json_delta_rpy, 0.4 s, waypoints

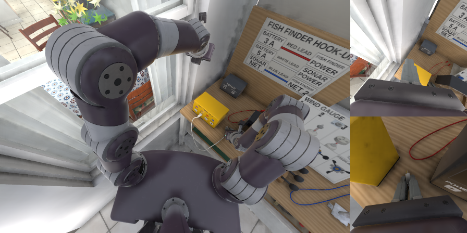R 391 -293 18, 68 1 -74, 2 -100 1, 12. L 517 -45 444, 66 -20 -72, -28 -96 1, 0. Base. Camera 7 7 809, 49 6 -87, 12 -99 0

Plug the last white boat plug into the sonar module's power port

{"right": {"position": {"x": 0.9, "y": -0.7, "z": 2.9}, "rotation": {"roll": -0.1, "pitch": 0.1, "yaw": 0.0}, "grip": 0.00}, "left": {"position": {"x": 0.0, "y": -0.3, "z": 0.1}}}
